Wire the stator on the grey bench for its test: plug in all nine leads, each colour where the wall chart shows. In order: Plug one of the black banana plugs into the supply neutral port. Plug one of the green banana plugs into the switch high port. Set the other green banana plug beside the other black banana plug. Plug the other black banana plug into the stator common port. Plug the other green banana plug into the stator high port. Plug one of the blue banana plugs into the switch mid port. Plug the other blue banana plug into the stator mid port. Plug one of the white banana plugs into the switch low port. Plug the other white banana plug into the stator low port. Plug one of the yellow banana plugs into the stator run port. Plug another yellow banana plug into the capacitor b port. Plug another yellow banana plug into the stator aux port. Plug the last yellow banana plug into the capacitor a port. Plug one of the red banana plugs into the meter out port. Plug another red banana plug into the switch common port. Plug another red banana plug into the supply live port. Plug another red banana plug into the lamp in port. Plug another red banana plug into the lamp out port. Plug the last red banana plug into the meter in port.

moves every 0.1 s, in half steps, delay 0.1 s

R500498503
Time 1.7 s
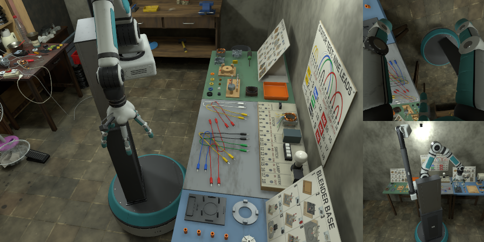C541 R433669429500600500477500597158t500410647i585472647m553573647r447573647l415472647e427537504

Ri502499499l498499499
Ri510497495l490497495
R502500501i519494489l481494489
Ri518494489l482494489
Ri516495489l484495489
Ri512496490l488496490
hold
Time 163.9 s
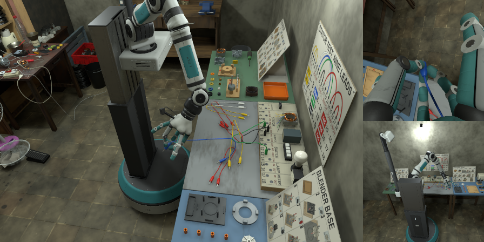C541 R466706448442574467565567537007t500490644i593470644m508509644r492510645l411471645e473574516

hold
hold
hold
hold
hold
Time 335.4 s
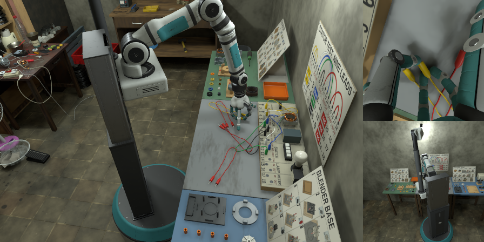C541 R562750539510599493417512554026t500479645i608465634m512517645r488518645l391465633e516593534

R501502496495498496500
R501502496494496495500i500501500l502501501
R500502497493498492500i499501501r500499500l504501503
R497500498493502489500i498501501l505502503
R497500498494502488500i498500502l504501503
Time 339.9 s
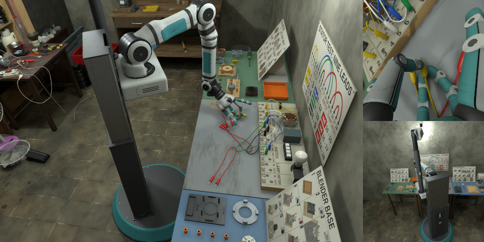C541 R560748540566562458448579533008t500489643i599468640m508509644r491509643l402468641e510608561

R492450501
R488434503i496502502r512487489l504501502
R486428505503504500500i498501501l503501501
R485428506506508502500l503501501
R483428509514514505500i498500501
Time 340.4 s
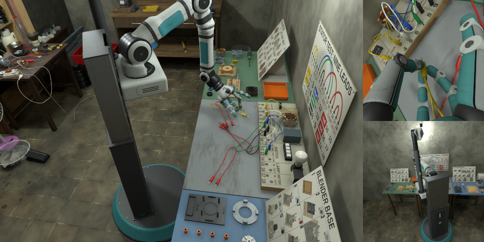C541 R558732541565562457448578535008t500489643i593470644m508509644r491509644l410470644e506594560

R480426512521522509500
R476424514523528513500
R471422518523530513500
R468424521523532513500
R470424522520532513500
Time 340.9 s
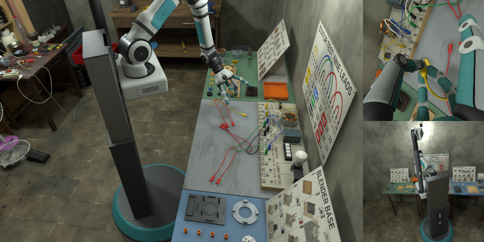C541 R551712546550576458453564560008t500489643i591470645m508509644r491509644l411471645e493570554

R474424520519532512500
R475422516517530511500
R479420514513530510500
R480420512511532511500
R483420512510536513500
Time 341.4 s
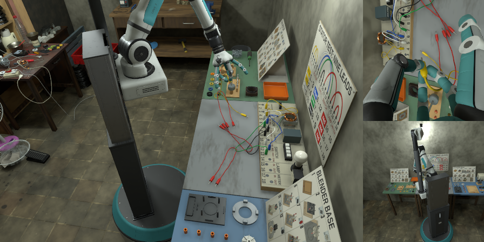C541 R543691551530586459468550581008t500489643i591470645m508509644r491509644l411471645e478554545

R485418509509538515500
R488424509509536515500
R491434505509532515500
R493458502507520511500
R497482500
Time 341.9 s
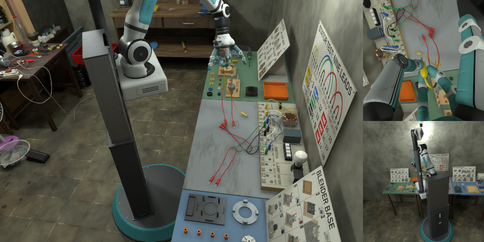C541 R540672554507592461490539591008t500489643i591470645m508509644r491509644l411471645e470547538

R500496497499502502500
Rr513488489
hold
hold
hold
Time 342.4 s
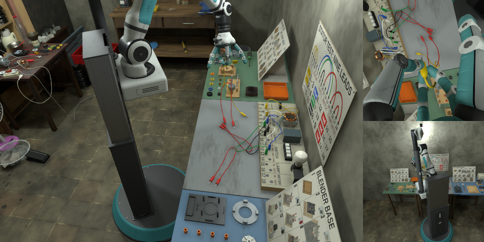C541 R540671554505592461491539591008t500489643i591470645m508509644r492509644l411471645e470547538

hold
hold
hold
hold
hold
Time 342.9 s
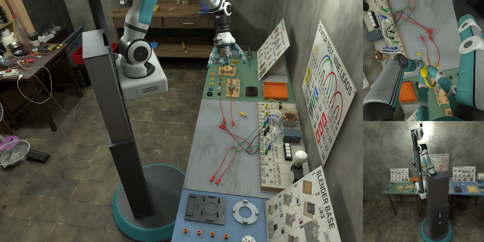C541 R540671554505592461491539591008t500489643i591470645m508509644r492509644l411471645e470547538

hold
hold
hold
hold
hold
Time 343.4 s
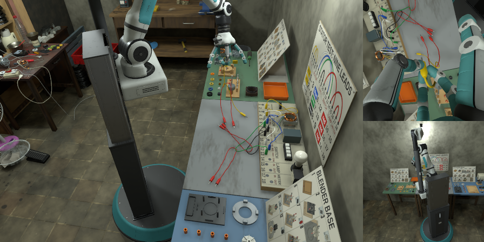C541 R539671554505592461491539591008t500489643i591470645m508509644r492509644l411471645e470547538

hold
R488486506
R479474517
R473468522
R472466524
R473464522
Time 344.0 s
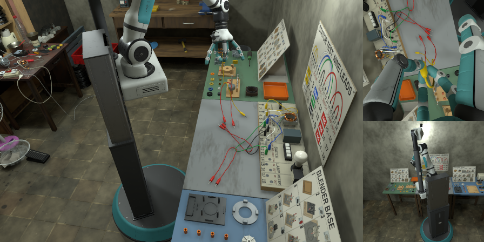C541 R536667558505592461491539592008t500489643i591470645m508509644r492509644l411471645e466546537

R476462522
R480458520
R481456518
R483454515
R486452512
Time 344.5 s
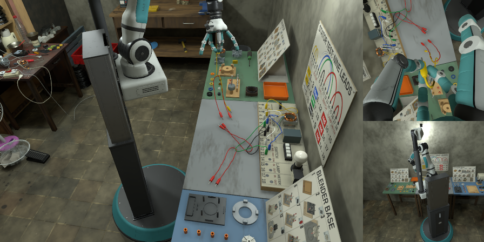C541 R530656564505592461491539591008t500489643i591470645m508509644r492509644l411471645e459543535

R488450509
R491452505
R494456505
R495464504
R497478500
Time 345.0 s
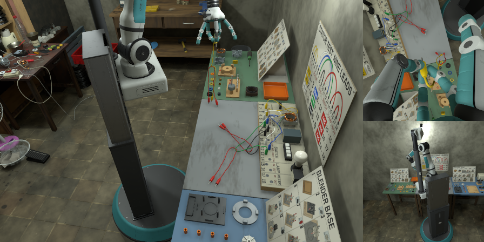C541 R527644567505592461491539592007t500489642i591470645m508509644r492509644l411471645e454541532

hold
hold
hold
Rt500515490m487487488
hold
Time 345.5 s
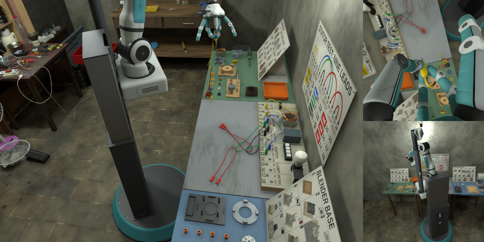C541 R527641568505592461491539591007t500489642i591470645m508509644r492509644l411471645e453541532

R496498495
hold
hold
hold
hold
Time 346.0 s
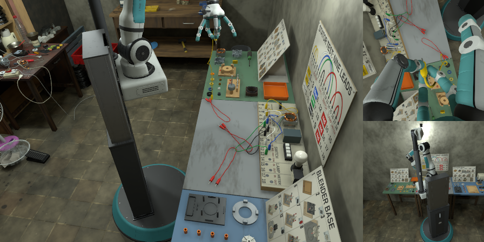C541 R527641567505592461491539591007t500489642i591470645m508509644r492509644l411471645e453541532

hold
hold
hold
Rr512486488
hold
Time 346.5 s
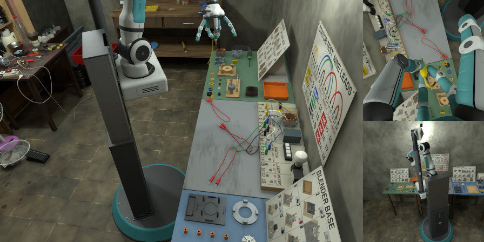C541 R527641568505592461491539591007t500489642i591470645m508509644r492509644l411471645e453541532

hold
R500488487514506521500
R498478476525514537500
R498470463522534520500
R493468457511554499500
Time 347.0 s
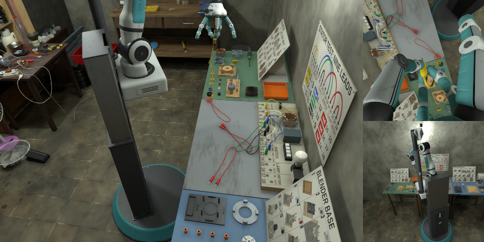C541 R526639566490595470491530595007t500489642i591470645m508509644r492509644l411471645e455541530

R485470451501562488500
R485474445497562485500
R485482441494564485500
R485486441491564488500
R487490442493562489500
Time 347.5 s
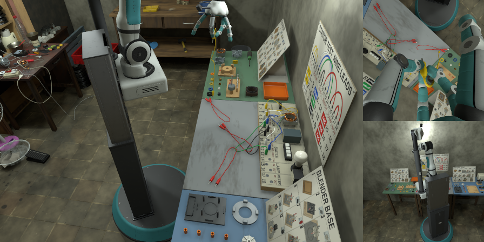C541 R523633553485597480546525585007t500489642i591470645m508509644r492509644l411471645e446539522

R485494441492562491500
R485498438492564491500
R487498439492564491500
R485500441491562493500
R484502442489562494500
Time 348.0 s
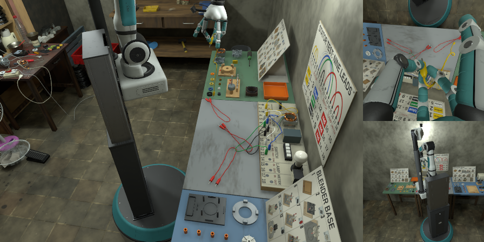C541 R520631537482597483588523541007t500489642i591470645m508509644r492509644l411471645e439538518

R484508442488562496500
R484510442488564496500
R484516442487564497500
R485522445487562500500
R487532455488560499500
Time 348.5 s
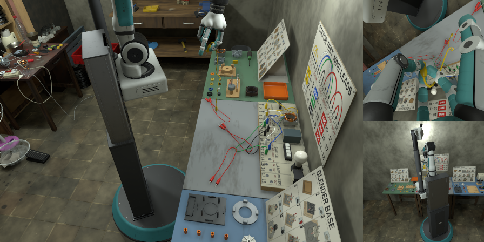C541 R515634521477596485596520481007t500489643i591470645m508509644r492509644l411471645e435538517

R490540464486560495500
R501546476483558492500
R513546487483552492500
R520540498488544493500
R524532506491536493500
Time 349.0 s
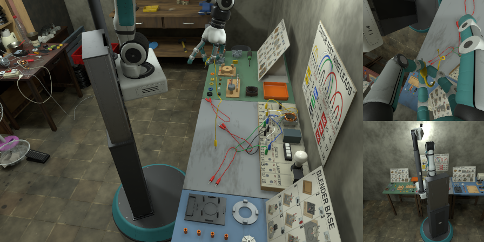C541 R514645513473595487571511431007t500489643i591470645m508509644r492509644l411471645e441538517

R536536513490522490500
R550546521491506485500
R562558528493500479500
R572564531496500472500
R575566531500504464500
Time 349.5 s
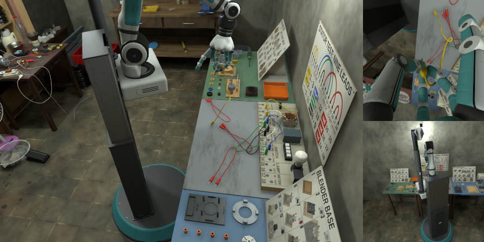C541 R526658517481597483558497419007t500489643i591470645m508509644r492509644l411471645e455540519

R574566532504506460500
R574564532505504468500
R577564532503502480500
R579566531500500487500
R579566531498496493500
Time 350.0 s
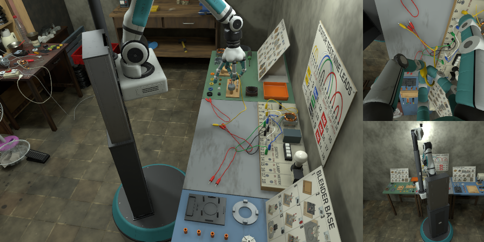C541 R548677527507598484551483416007t500489643i591470645m508509644r492509644l411471645e471545523

R577566532495496496500
R575568531495496496500
R573570529
R572574528
R569578526
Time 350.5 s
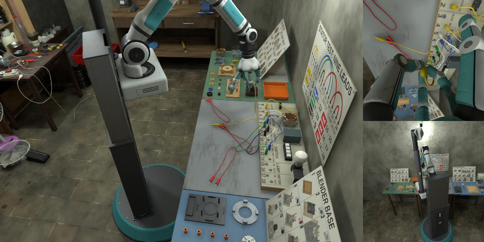C541 R570696535510598481552478418007t500489643i591470645m508509644r492509644l411471645e494561531

R563582524
R558584520
R553586516
R543582513
R533574510
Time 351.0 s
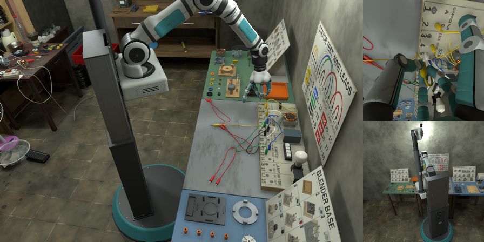C541 R587719542510598481552478418007t500489643i591470645m508509644r492509644l411471645e512585536

R524560506
R516546502
R507524501
Rt500514490r513486487
hold
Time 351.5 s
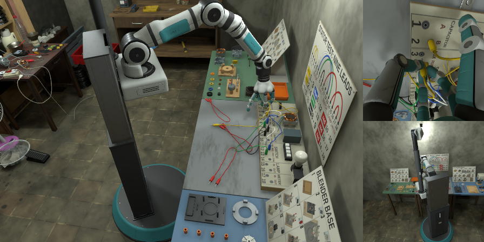C541 R593734544510598481553478418007t500489643i591470645m507509644r492509644l411471645e518600538

hold
R500498497
hold
R501498498
hold
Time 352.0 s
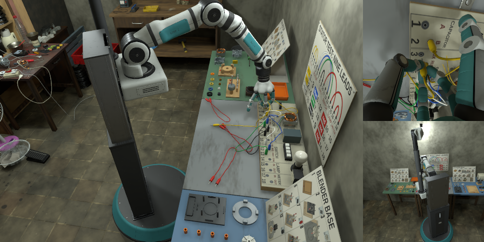C541 R593734544511598481553478418007t500489643i591470645m507509643r492509643l411471645e518600538

hold
hold
R499502502503500502500t500518487m487484485r514483484
R498506503506500505500t500519486m486483485r515483484
R499508502
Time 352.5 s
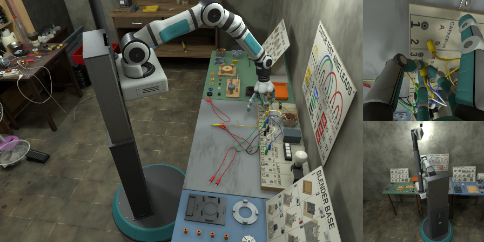C541 R594735544510598482553479418007t500489643i591470645m507508643r492509643l411471645e518600538

R500506497502500501500t500520486
R498504496
R497504498
R498506499
R498506499
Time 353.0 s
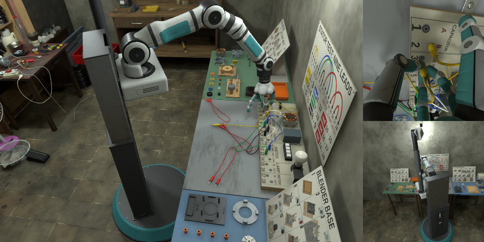C541 R594737544508598484553482417007t500489643i591470645m507508643r491508643l411471645e519602537

R498508499
R500508497
hold
hold
R497506498
